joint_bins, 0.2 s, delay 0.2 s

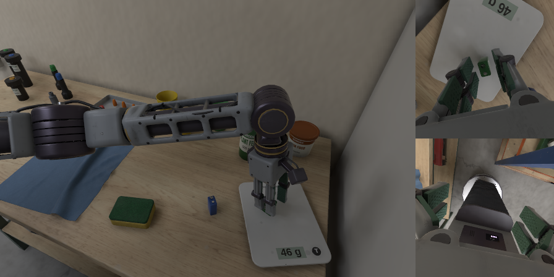R joints 134 16 -87 97 -46 98 -94, 346 68 400, 0 0 -100, 0 -100 0, 112. L joints 70 46 -37 40 57 -93 -37, 706 626 71, 17 -5 -99, -36 -93 -2, 36. Torso joints 316. Camera 703 268 541, -30 70 -65, 92 38 -1

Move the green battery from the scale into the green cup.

128 128 128 128 128 128 128 255 128 128 128 128 128 128 128 21 128
